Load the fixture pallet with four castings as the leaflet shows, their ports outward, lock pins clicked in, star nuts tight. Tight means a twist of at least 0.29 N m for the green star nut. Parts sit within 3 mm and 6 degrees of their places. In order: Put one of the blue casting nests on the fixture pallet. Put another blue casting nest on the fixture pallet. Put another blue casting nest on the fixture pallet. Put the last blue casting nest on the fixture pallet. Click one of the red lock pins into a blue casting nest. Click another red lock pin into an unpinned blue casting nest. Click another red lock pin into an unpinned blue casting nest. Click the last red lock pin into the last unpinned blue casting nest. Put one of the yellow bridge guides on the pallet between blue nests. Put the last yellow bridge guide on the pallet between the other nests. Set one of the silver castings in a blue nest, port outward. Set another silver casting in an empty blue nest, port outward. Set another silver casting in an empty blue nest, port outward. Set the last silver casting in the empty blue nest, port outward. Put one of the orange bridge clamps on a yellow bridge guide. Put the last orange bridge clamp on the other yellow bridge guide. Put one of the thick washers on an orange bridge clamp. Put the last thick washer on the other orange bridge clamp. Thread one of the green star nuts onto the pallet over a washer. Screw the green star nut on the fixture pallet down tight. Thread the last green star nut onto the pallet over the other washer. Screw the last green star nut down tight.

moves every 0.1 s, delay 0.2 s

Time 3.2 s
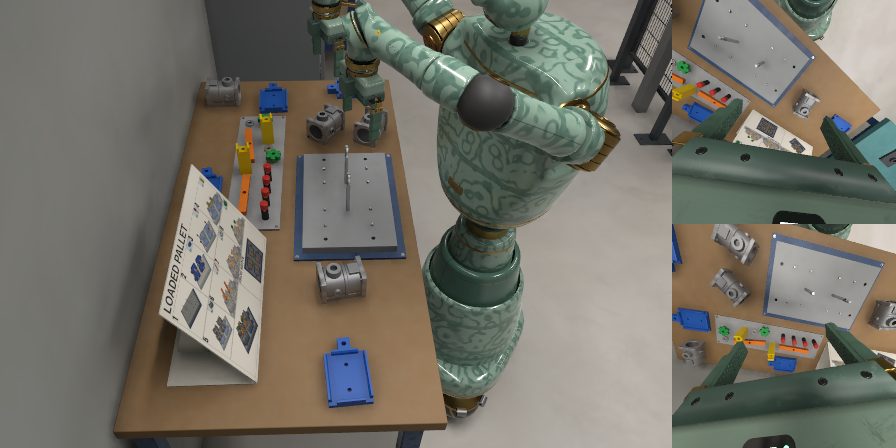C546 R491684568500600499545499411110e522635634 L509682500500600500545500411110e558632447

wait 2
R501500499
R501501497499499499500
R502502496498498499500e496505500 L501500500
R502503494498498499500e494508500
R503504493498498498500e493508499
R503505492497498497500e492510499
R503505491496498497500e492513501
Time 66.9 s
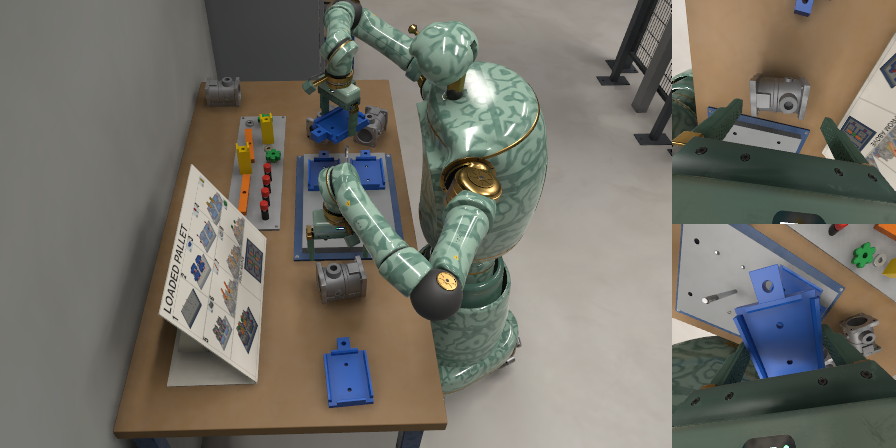C546 R501719549499600500425499566094e502675617 L499743450499600501400500492110e550704397

R528489446499469500500 L507516436
R525501453499472499500 L507515437499499500500
R521513460499477499500 L507514439
R516527469499482500500 L506512449499499500500
R512541479499487500500 L504509465
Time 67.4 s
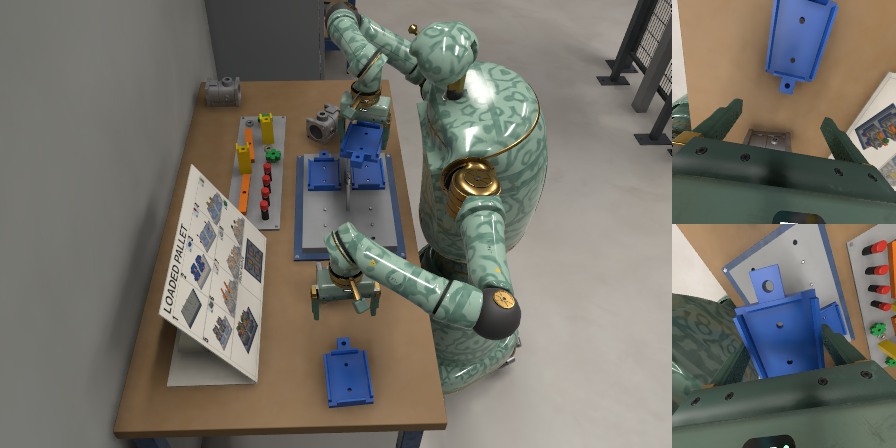C546 R516715521500600501401500515094e501670589 L502751416500600501400500490110e571707394

R508552488499492499500 L503506480
R504560495 L502503490
R502562498 L501501496
R502559500
R502547500e493533496
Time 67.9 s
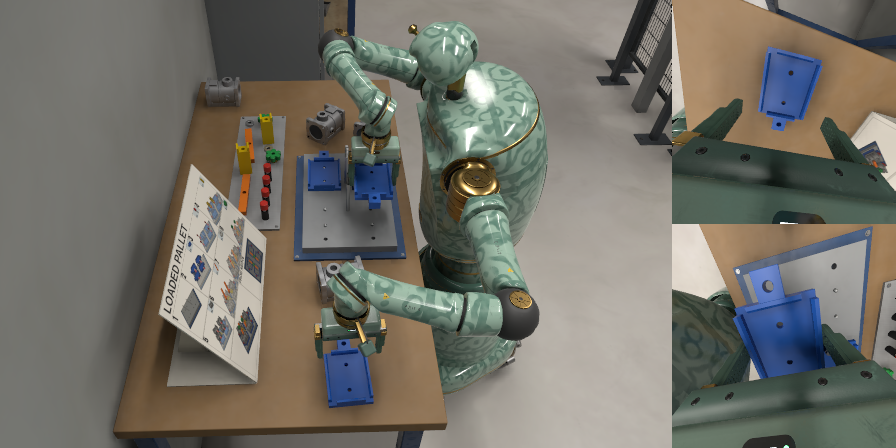C546 R519739513500600500400500499094e496683581 L503755403500600500401500490110e575708394

R502528500
R502515500500499500500
R501507500
R501503500
R500501500
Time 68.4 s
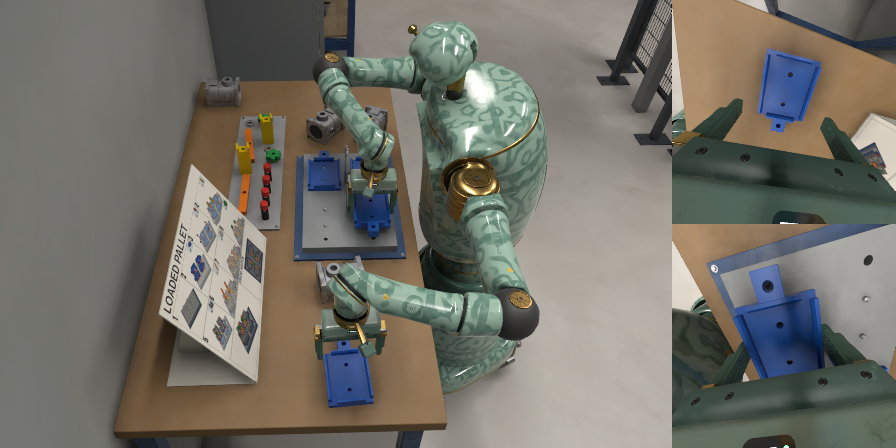C546 R520761513500600500400500498094e493697579 L503755403500600500401500490110e575708394

hold
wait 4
R501499501
hold
hold
R501498501
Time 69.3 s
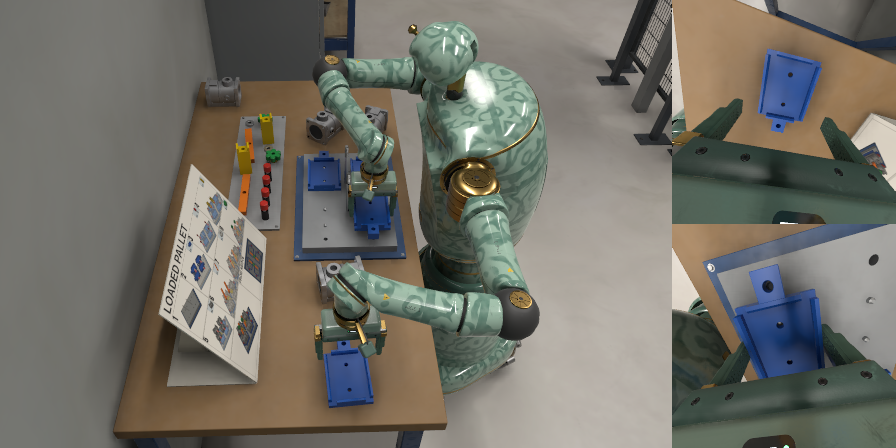C546 R519762513500600500400500498094e493698579 L503755403500600500401500490110e575708394

hold
L500501500
R501499501499500500500 L500510500
R502501502498500500500 L500522500e499505499
R502503501 L499533500500499500500
R501505501 L499538500
R501507500 L500532500
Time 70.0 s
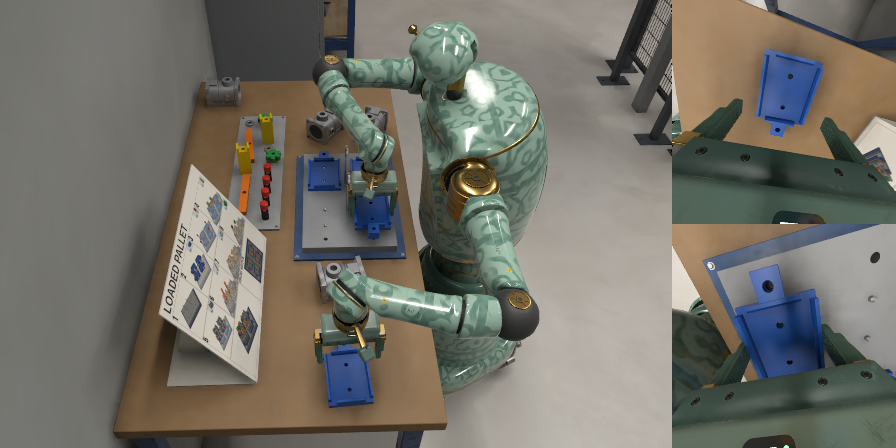C546 R520763514500600498400500498094e492699580 L503762402500600500401500490110e575709394

R501507500 L500522500
R501504501 L500512501
L501505501
L501501500
hold
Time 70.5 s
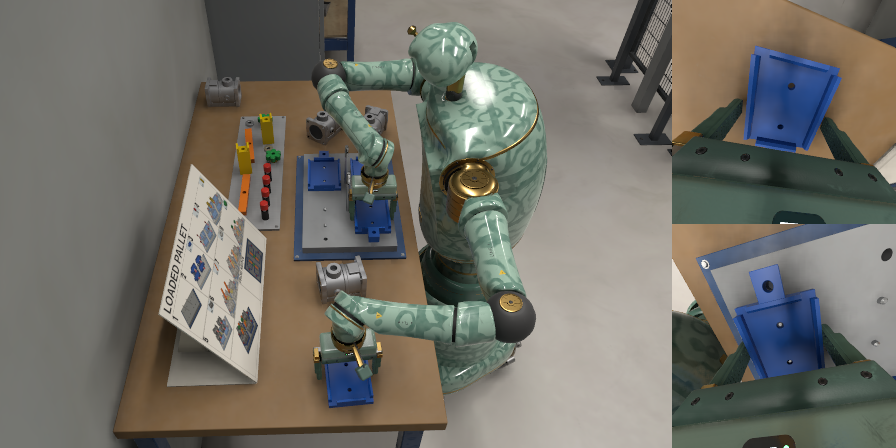C546 R520766514500600499400500498094e492701580 L503775402500600500401500489110e574709394

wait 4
L500499501
hold
L501499501
L501499501
hold
R501501501500500500514 L500499501500500500460
R501500501500500500512 L501499500500500500460
L501499500500500500460
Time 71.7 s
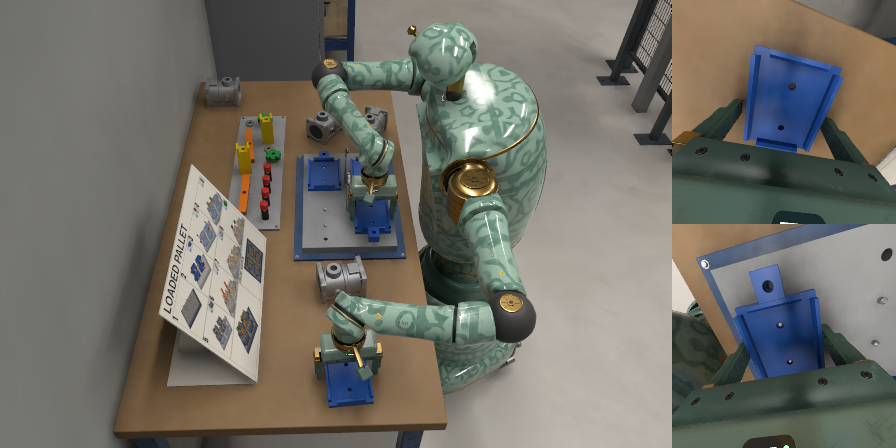C546 R520766514500600498400500498094e492701580 L503775403500600500401500489105e574709394

R500499500 L501499500500500500490
L500499500500500500490
L500499500500500500490
R500498500
R500489500
R500476500 L501497501
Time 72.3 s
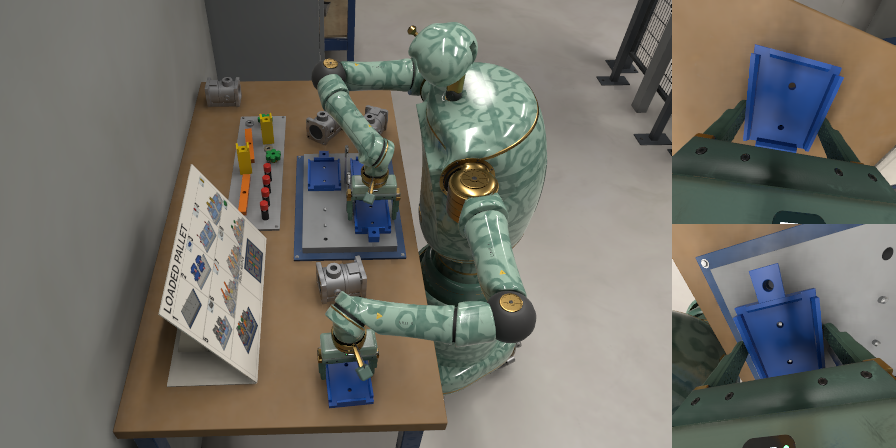C546 R520766514500600499400500498106e492701580 L503775403500600500401500489094e574709394

R500459501 L501488501
R499444501500500500460 L500476502499501500500
R495439503500501501460 L500462507499506500500
R489443506501502500460 L499452514500512500500
R479454510501502500475 L497454525500520500500
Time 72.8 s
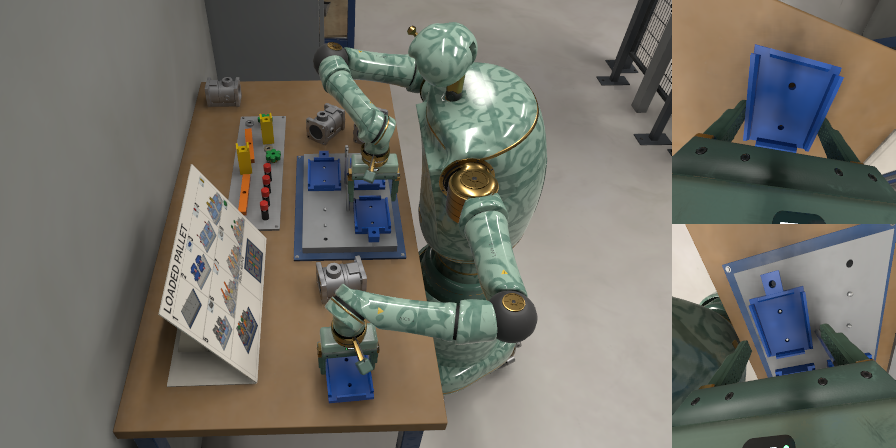C546 R519746514499600498400499498082e494690582 L503769403500600499400500491094e574709394

R469468515500503500500 L495463534500528500500
R458482519500504500500 L495475542500535499500
R451494523501505500500 L494485546500538499500
R446505525501506500500 L494493548500539500500
R443512527501506500500 L495497548500540500500e472495502
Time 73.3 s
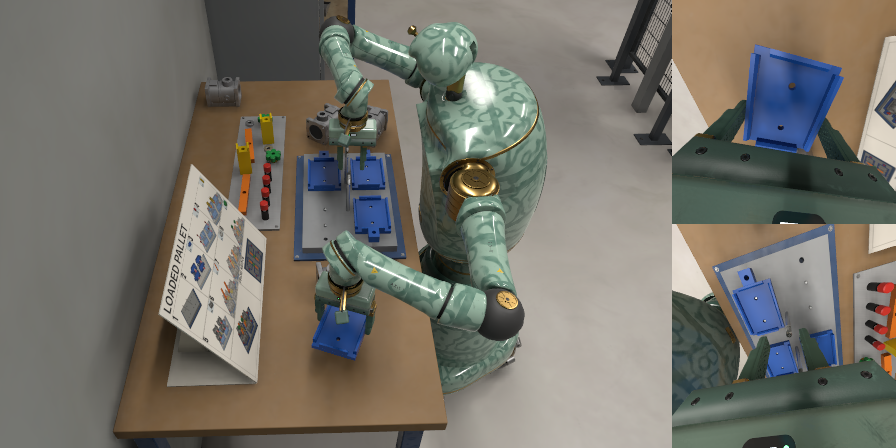C546 R501727523500600499400500505042e497677595 L500749422500600499411501546094e565707394

R442517527501506501500e497513519 L495498548501541500500e468493505
R443519527500506501500 L495497548501540500500e466494507
R442521527500506501500 L495499547500540500500e464496509
R441520527501506501500 L494498548500540500500
R445521526501506501500 L495498548501540500500
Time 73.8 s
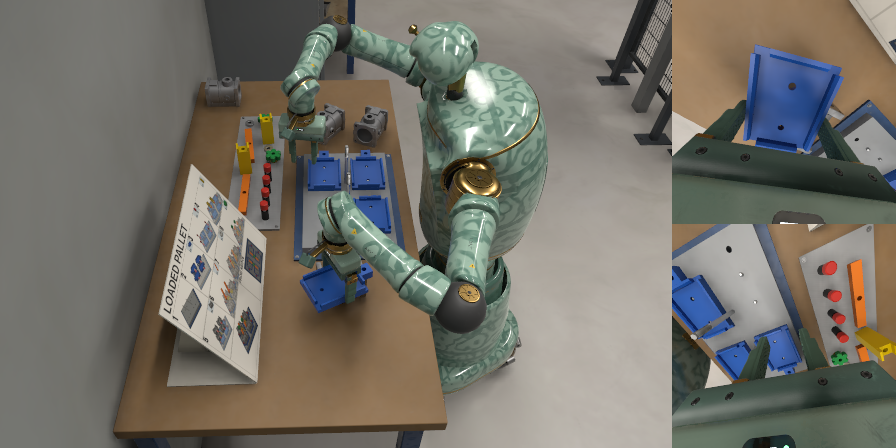C546 R473735535501600499401501515042e496682604 L497749445500600499460501592094e552706396

R452523523501505501500 L495498547501539500500
R467522515501503501500 L495498548500540500500
R485519507 L495498548500540500500
R496513502500501501500 L495498548501540500500
R499506501 L495498548501540500500
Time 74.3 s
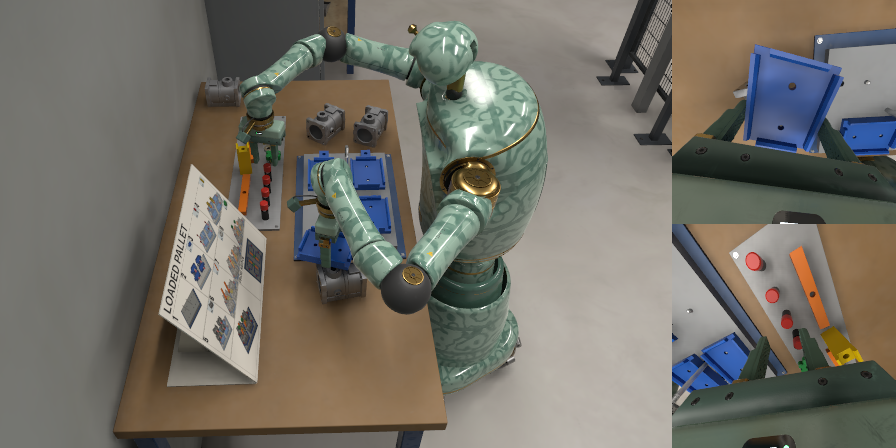C546 R448746546501600500403501523042e494690603 L494749471500600499534501594094e529705406

R500502500 L495498548501540500500
L495499548501539500500
L495501547501539500500
L495505545500538501500
L496518537500531501500
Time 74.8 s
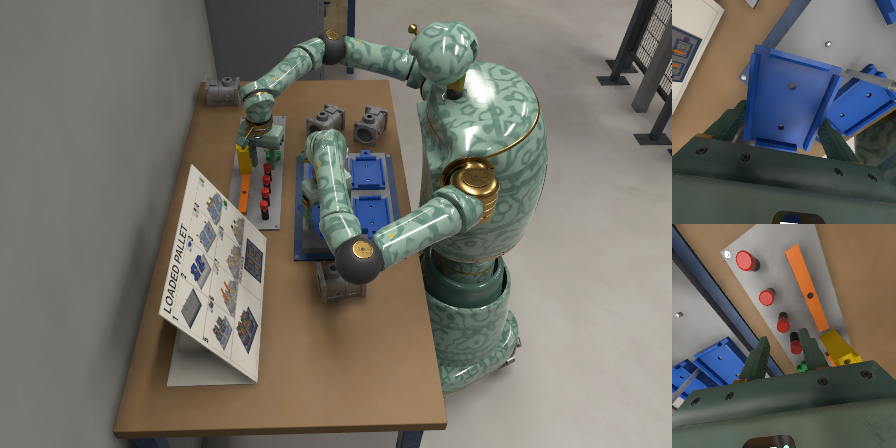C546 R448749547500600500403500524042e493692603 L491749497501600499589500545094e508708426

L497529527501522500500
L498527514501512500500
L500518504
R501499500 L501510501
L501505500500500500500
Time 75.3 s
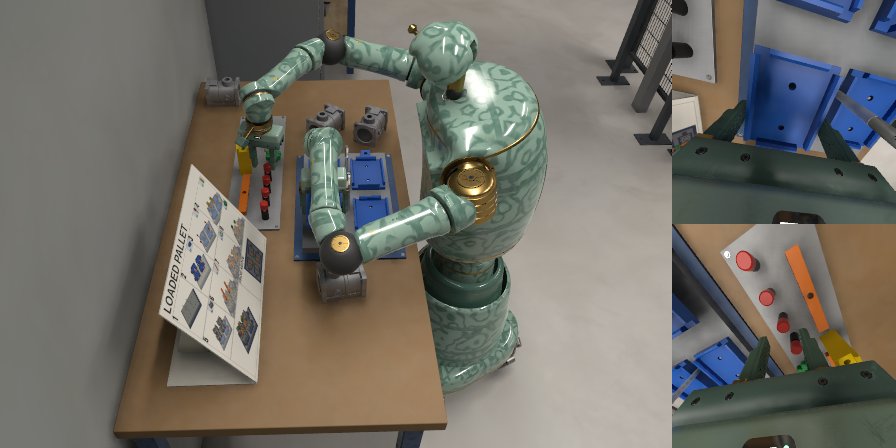C546 R448749547500600500403500524042e493692603 L489760511500600499600500503094e500721442

L501502500
L500500500
hold
hold
R501506500 L502501501
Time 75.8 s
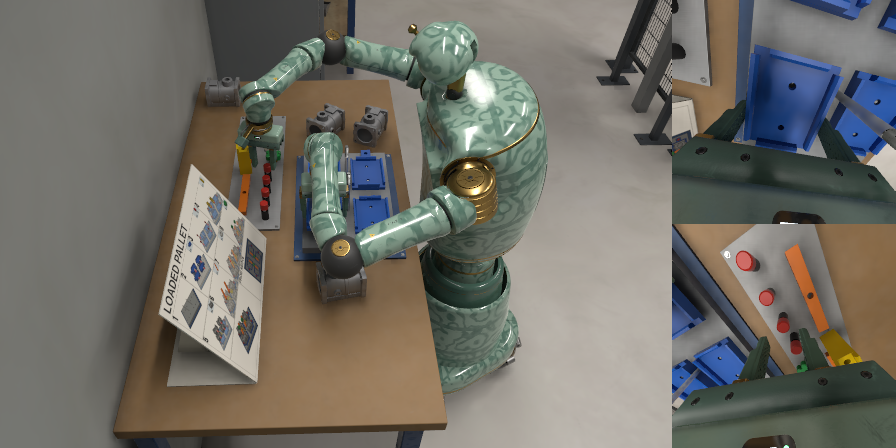C546 R448749547500600500403500524042e493692603 L489763512500600499600500503094e500725442

R501514500 L502503501
R501522500500499501500 L501505501
R502525499 L501506500
R502522499 L501507500
R501515500 L501506500
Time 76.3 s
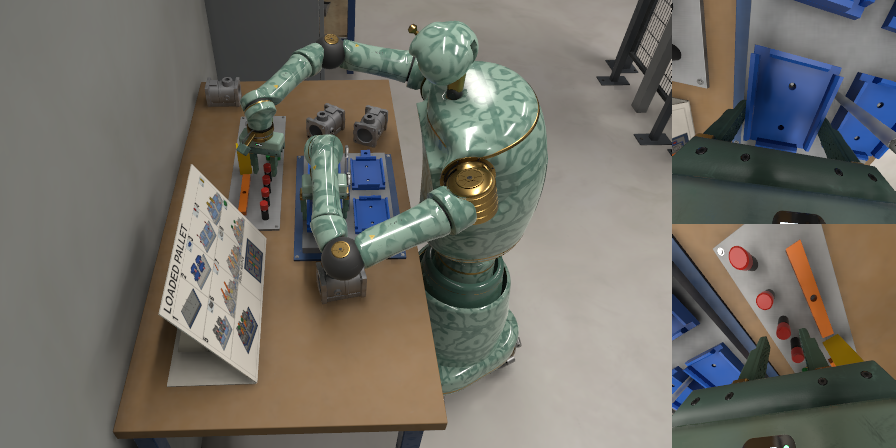C546 R448758547500600500403500523042e492697603 L490766512500600499600500503094e501727442

R501508500 L501503500
R501503500
R500501500
hold
hold
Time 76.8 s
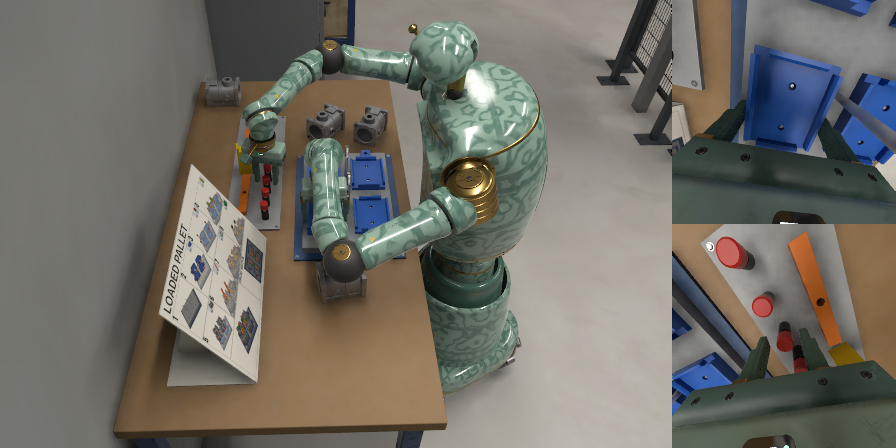C546 R448763546500600500403500523042e492700603 L490768512500600499600500503094e501728442

hold
hold
R501499500500500500460 L500501500500500500514
R501499500500500500460 L500500500500500500512
R500499500500500500473
L501498500
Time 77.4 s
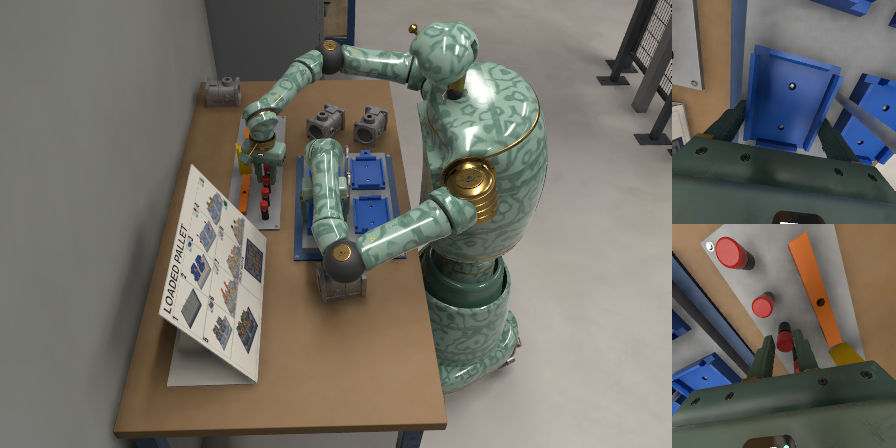C546 R448763546499600500403499523021e492700603 L490768512500600500600500503107e501728442

L501488500
L500476498
L494465490500496500500
R501498500 L487458479500493500460
R501489500 L479460465500489500460
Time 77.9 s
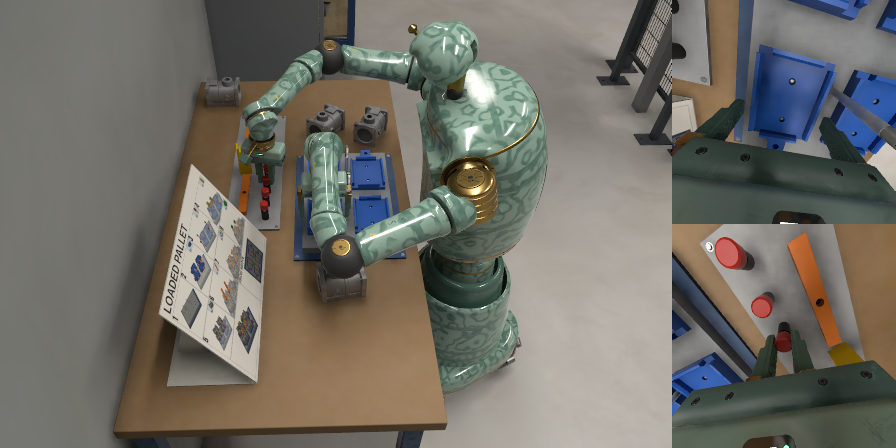C546 R448763547500600500403500523020e492700603 L489761511500600500600500504106e500724442

R501477500 L472466453500485500460
R500465500 L469469448500483500469
R501458499 L468469448500482500500
R509460494500501500500 L468469449500483500500
R520469487500503500500 L471471452500484500500
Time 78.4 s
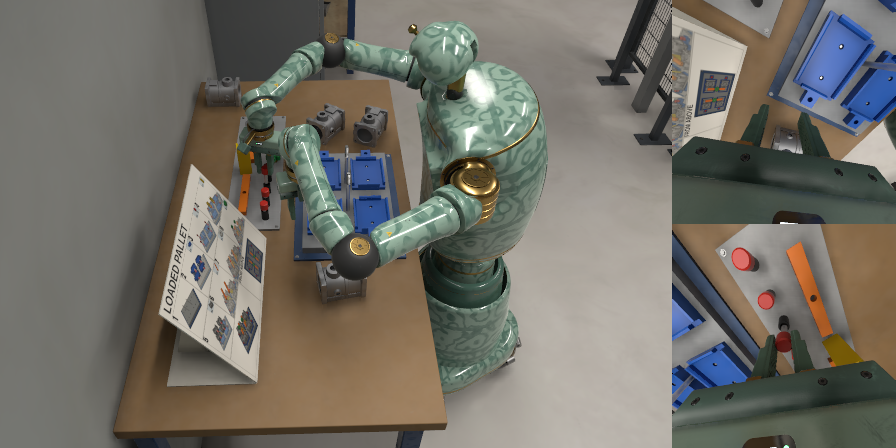C546 R448749546499600500403499523020e493692603 L473740486500600500594500533042e508705426

R536482476501504500500 L478478463499488501500e509483491
R549493467500505499500 L485486476499492501500e506486495
R555499463500505499500 L493493488e503493498
R556500462500505499500 L498497496
R556500462499506500500
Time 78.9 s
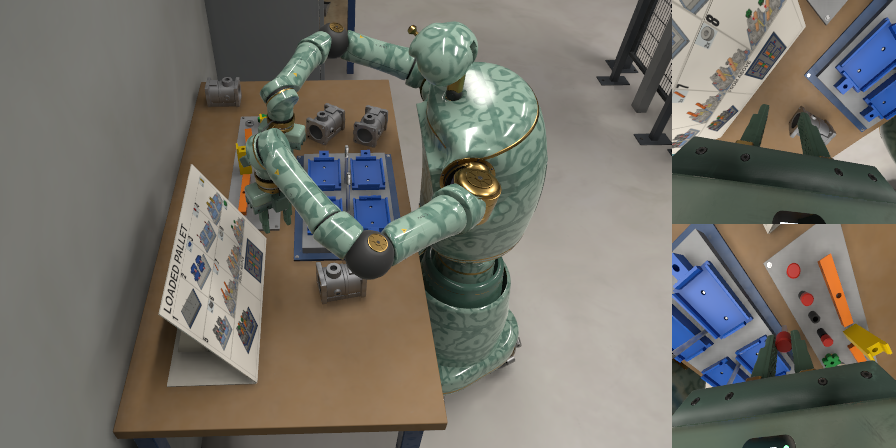C546 R465741535499600500404499529020e494686601 L463730469500600501586499550042e512698421

R556500462499506500500
R557500462499506499500
R557500462499506499500e501506464
R557500462500506499500e504506458
R555501462500505499500e507506456
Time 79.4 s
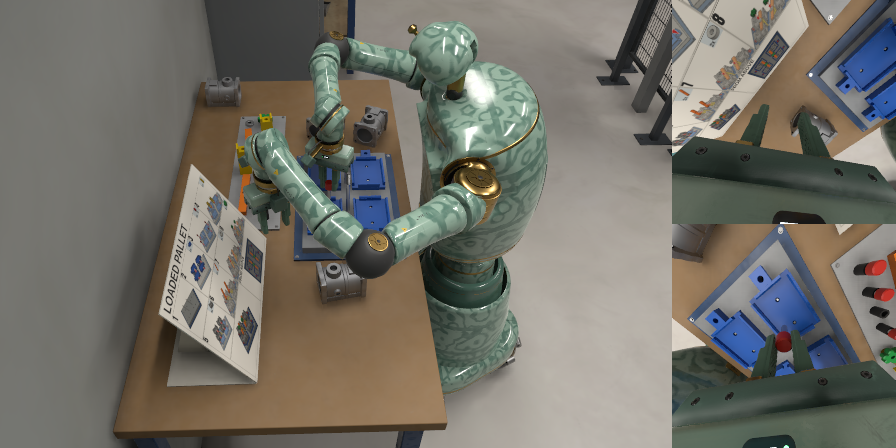C546 R495741514499600500408499540020e494686588 L462730468500600500586500550042e512698421

R547507467499504500500
R537514475499504500500
R522516486
R508514495
R502511500
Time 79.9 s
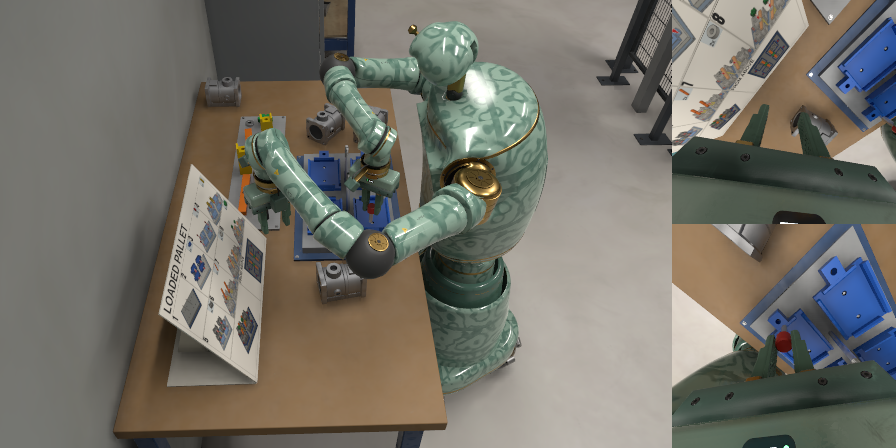C546 R520746497499600501412499548020e498691565 L462730468500600500586500550042e512698421

R501507500
R500503500
R500501500
hold
hold
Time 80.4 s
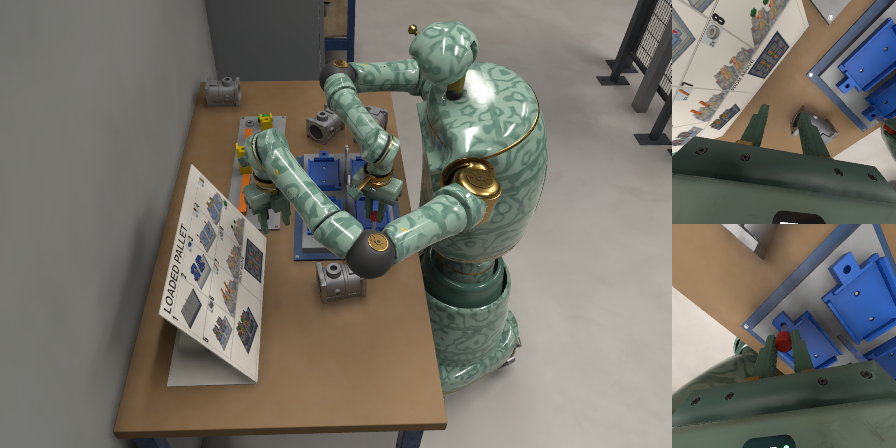C546 R520749497500600500412500548020e497693565 L462730468500600500586500550042e512698421

R501502500500500499500
R501505499
R501506499500500499500
R501505500
R500505500
R500505500
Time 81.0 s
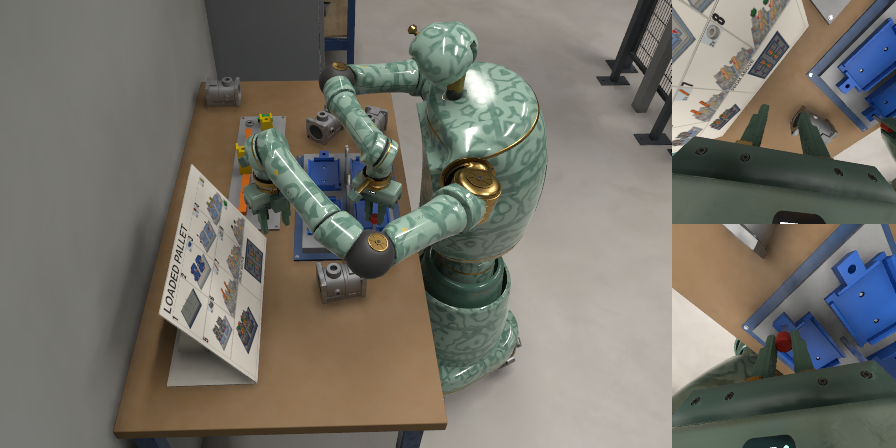C546 R520752496501600500412501548020e497695565 L462730468500600500586500550042e512698421

hold
R501501500
hold
hold
R500506500
R501512500
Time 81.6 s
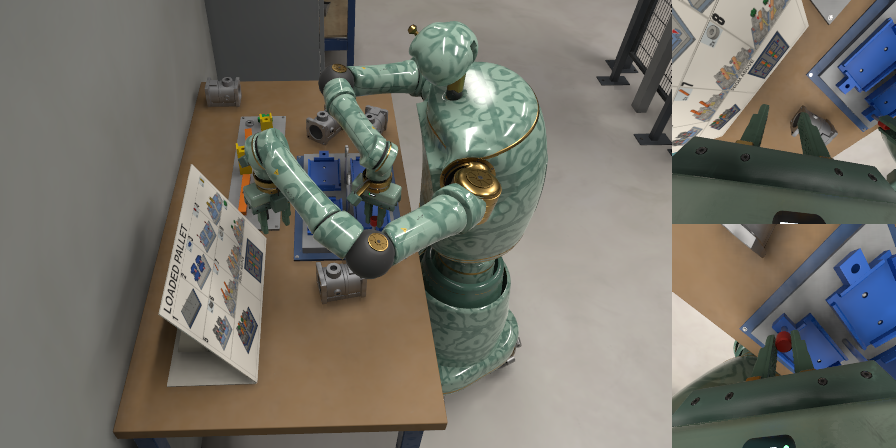C546 R520754496501600500412501548020e497696564 L462730468500600500586500550042e512698421

R501515500
R501516500
R501517500
R501518500
R501513500
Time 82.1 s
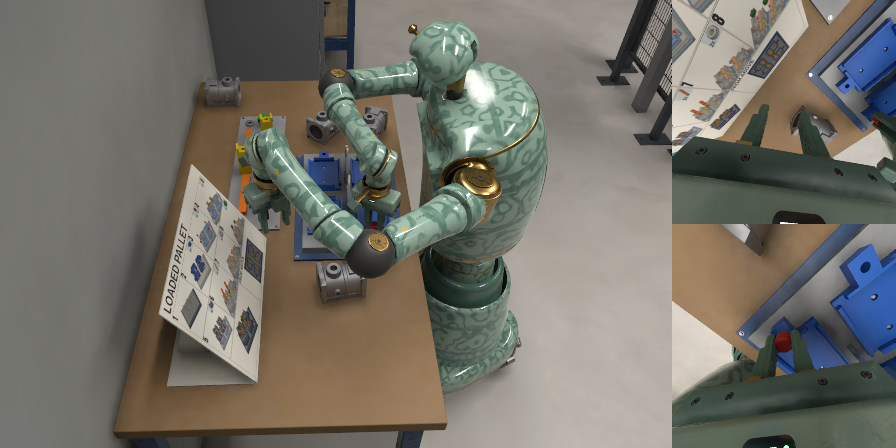C546 R520760496501600500412501548020e497700564 L463730468500600500586500550042e512698421

hold
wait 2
R501502500
R501498500
R501497500
hold
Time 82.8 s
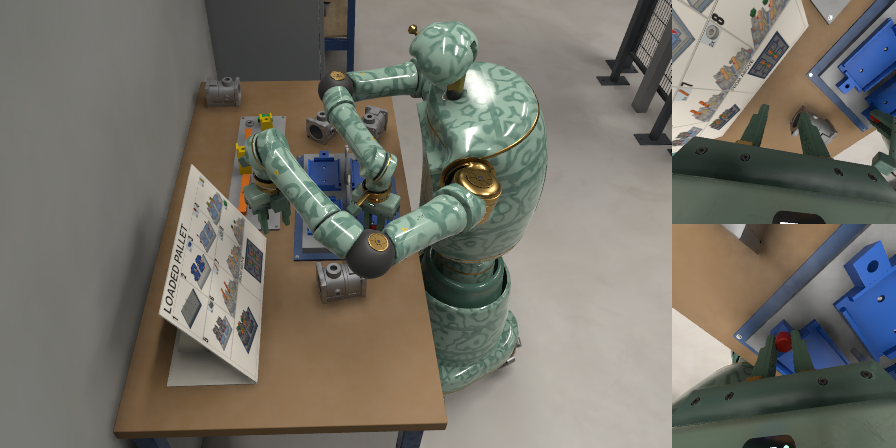C546 R520762496501600500412501548020e496701564 L462730468500600500586500550042e512698421

hold
hold
R501497500500500500515
R501497500500500500514
R501498500
hold
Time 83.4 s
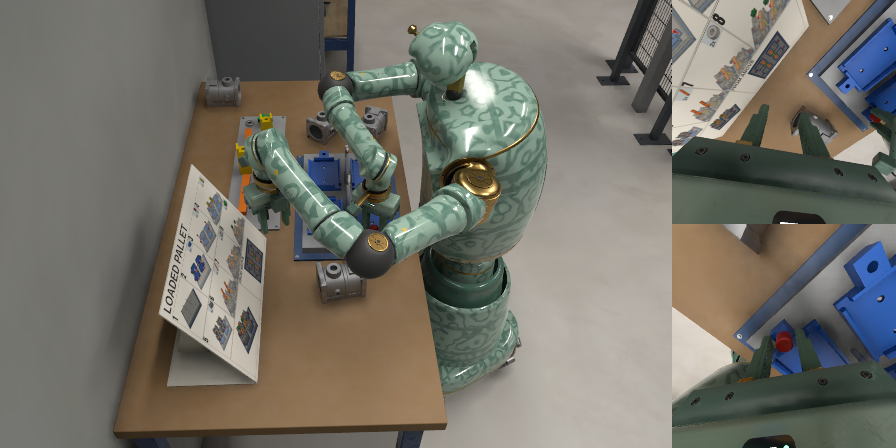C546 R520761496501600500412501548035e497700564 L462730468500600500586500550042e512698421

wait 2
R500498500 L501500502
R500491500 L499502508
R500480501 L496506517
R498464504500502500500 L492512531500499500500
R496452509500504500508 L489517543
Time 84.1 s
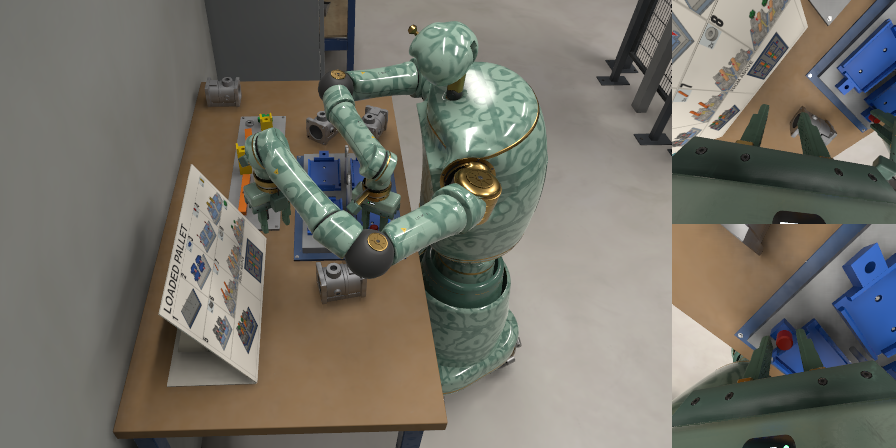C546 R520759496501600500412501548034e497699564 L462730470500600500586500550042e511698422

R491453517500506500500 L487519550
R487459525500509500500e497480527 L487520553
R483467534501513500500 L486521554500499500500
R479475541501516500500 L486521553
R476484547501518500500 L487520551
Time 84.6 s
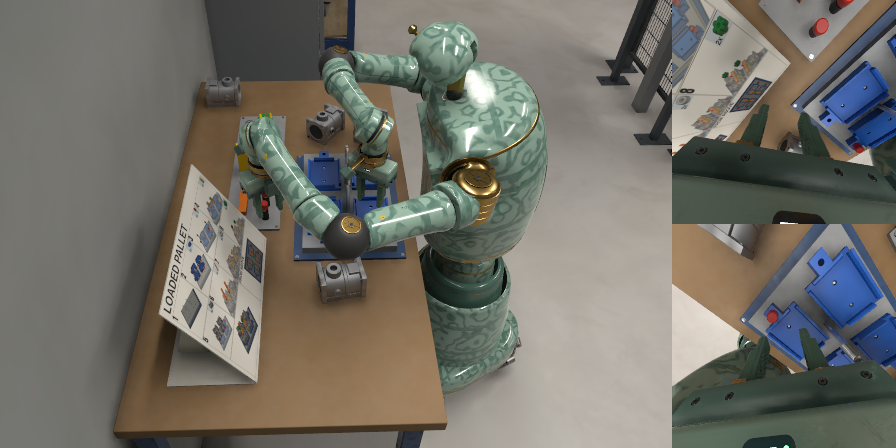C546 R517737503501600499417501555042e497686573 L456739492500600500586500551042e500702438

R474491552501520500500 L488518548
R472497554501521500500 L492513535
R471500555501521500500 L495508521
R472501555501521500500 L498504510
R472501556501522500500 L499501505
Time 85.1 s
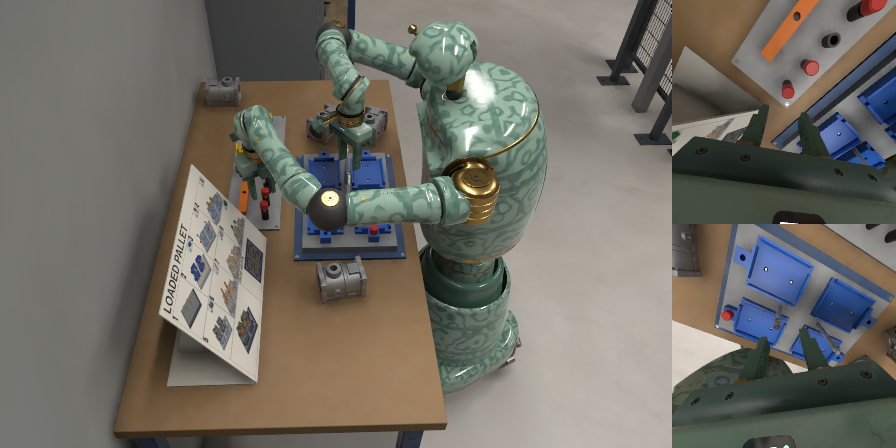C546 R503729529501600499440501580042e495683600 L449749518501600499586499552042e493708462

R472501556501522500500
R472500556501521500500
R472500554501521501500
R474501550501519501500
R481501538501514500500
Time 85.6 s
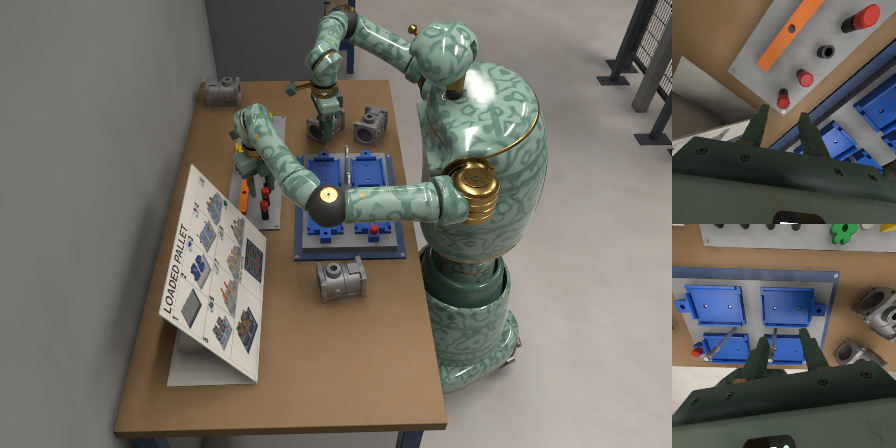C546 R488729559501600499476501597042e503686629 L449751521500600500586500552042e493709465

R487501525501509500500
R494501512501505500500
hold
hold
hold
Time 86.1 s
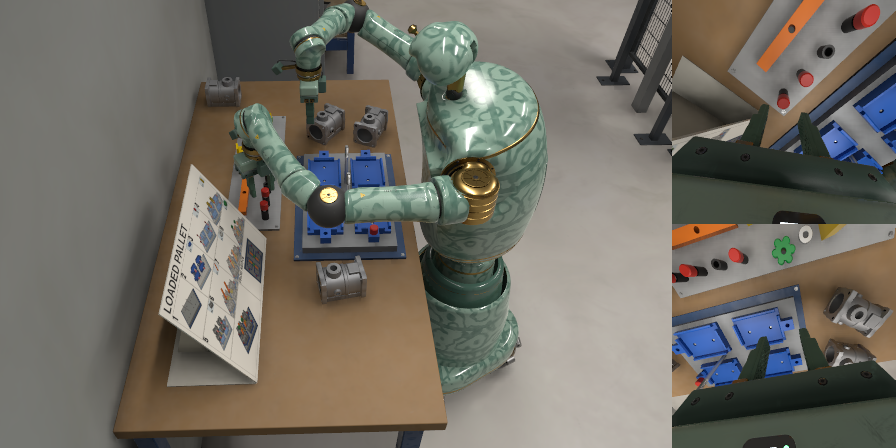C546 R479730576501600499499501600042e510687640 L449751520500600500586500552042e493709465

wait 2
R501499499
L501500499
hold
R500500500
hold
